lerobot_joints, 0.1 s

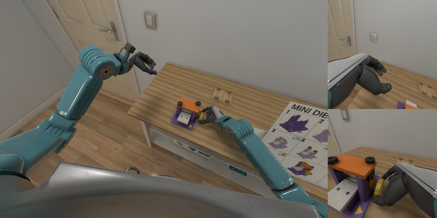R joints 10 30 -29 109 16 -49 68, 470 -142 910, 17 57 -81, 96 -29 0, 31, tips 11 14 124, 17 76 125, 6 45 62. L joints 35 30 -24 124 31 -76 83, 518 118 1152, 28 -72 -64, -93 -36 0, 35, tips 15 -22 124, 23 -72 126, 6 -72 125. Torso joints 408. Base. Camera 109 10 1454, 57 9 -82, 15 -99 0
{"right_j1.pos": 9.5, "right_j2.pos": 30.1, "right_j3.pos": -29.2, "right_j4.pos": 108.9, "right_j5.pos": 15.9, "right_j6.pos": -49.4, "right_j7.pos": 68.3, "right_grip.pos": 32, "right_thumb_x.pos": 11.1, "right_thumb_y.pos": 14.3, "right_thumb_z.pos": 124.0, "right_index_x.pos": 17.1, "right_index_y.pos": 75.8, "right_index_z.pos": 125.2, "right_middle_x.pos": 6.2, "right_middle_y.pos": 44.9, "right_middle_z.pos": 62.3, "left_j1.pos": 35.0, "left_j2.pos": 30.3, "left_j3.pos": -24.3, "left_j4.pos": 123.7, "left_j5.pos": 31.3, "left_j6.pos": -75.9, "left_j7.pos": 83.0, "left_grip.pos": 37, "left_thumb_x.pos": 15.3, "left_thumb_y.pos": -21.8, "left_thumb_z.pos": 124.1, "left_index_x.pos": 23.4, "left_index_y.pos": -71.8, "left_index_z.pos": 125.5, "left_middle_x.pos": 6.2, "left_middle_y.pos": -72.1, "left_middle_z.pos": 125.0, "t1.pos": 408.4, "forward.pos": 0.0, "left.pos": 0.0, "turn_left.pos": 0.0}

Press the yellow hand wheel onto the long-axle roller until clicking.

{"right_j1.pos": 9.1, "right_j2.pos": 30.7, "right_j3.pos": -29.1, "right_j4.pos": 109.2, "right_j5.pos": 16.7, "right_j6.pos": -48.7, "right_j7.pos": 68.0, "right_grip.pos": 17, "right_thumb_x.pos": 17.4, "right_thumb_y.pos": 47.7, "right_thumb_z.pos": 115.9, "right_index_x.pos": 19.5, "right_index_y.pos": 44.6, "right_index_z.pos": 115.8, "right_middle_x.pos": 6.2, "right_middle_y.pos": 45.0, "right_middle_z.pos": 62.2, "left_j1.pos": 35.0, "left_j2.pos": 30.3, "left_j3.pos": -24.3, "left_j4.pos": 123.8, "left_j5.pos": 31.3, "left_j6.pos": -75.9, "left_j7.pos": 83.1, "left_grip.pos": 37, "left_thumb_x.pos": 15.5, "left_thumb_y.pos": -21.6, "left_thumb_z.pos": 124.2, "left_index_x.pos": 23.4, "left_index_y.pos": -71.9, "left_index_z.pos": 125.5, "left_middle_x.pos": 6.4, "left_middle_y.pos": -71.3, "left_middle_z.pos": 124.9, "t1.pos": 408.5, "forward.pos": -0.1, "left.pos": -0.2, "turn_left.pos": 0.0}
